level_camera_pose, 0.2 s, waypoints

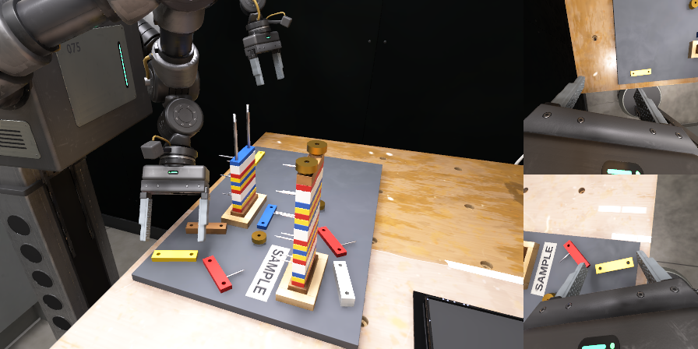R -158 371 465, -2 78 -63, -100 -1 2, 89. L 23 217 992, 23 96 -18, -62 0 -79, 89. Base. Camera 436, 0 48 88, 100 1 0
R460593366498578437400499502089 L506554498523596482438500421089 B500500500

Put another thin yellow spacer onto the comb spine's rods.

R460595366498578437400499502089
